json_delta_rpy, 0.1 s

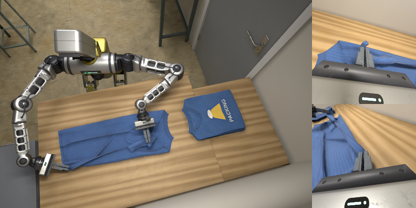R 637 -136 45, 20 89 -42, 98 -22 0, 4. L 512 323 85, 89 17 -43, 18 -98 0, 3. Base. Camera 750 325 1223, -37 4 -93, 5 100 3

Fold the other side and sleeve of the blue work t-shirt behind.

{"right": {"position": {"x": -0.9, "y": -0.7, "z": -1.8}, "rotation": {"roll": -0.6, "pitch": 0.4, "yaw": 0.2}, "grip": 0.00}, "left": {"position": {"x": -4.6, "y": -1.1, "z": -3.4}, "rotation": {"roll": 0.0, "pitch": 0.5, "yaw": 0.0}, "grip": 0.05}}
